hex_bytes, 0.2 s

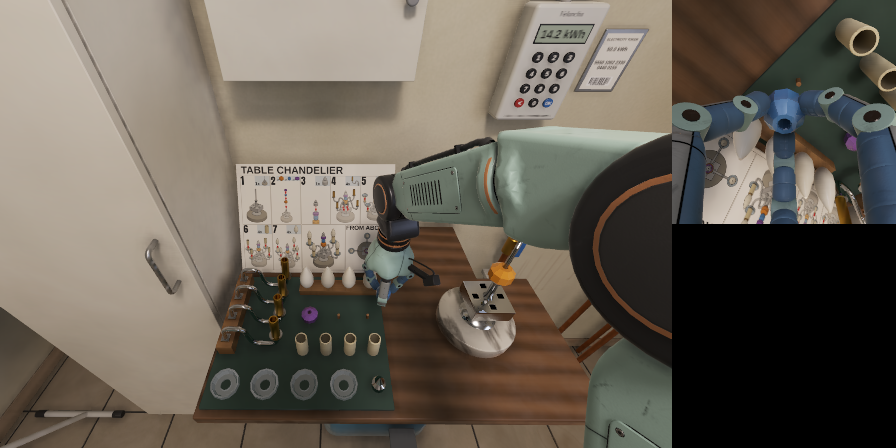R 104 513 371, 0 100 0, -97 0 -26, 25, tips 0 -20 146, 18 10 147, -18 10 146. Base. Head 0 41. Camera 636, 0 66 75, 100 0 0

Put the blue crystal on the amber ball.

87969E5FB800800800EE3800800800800800800800800800800800800800800
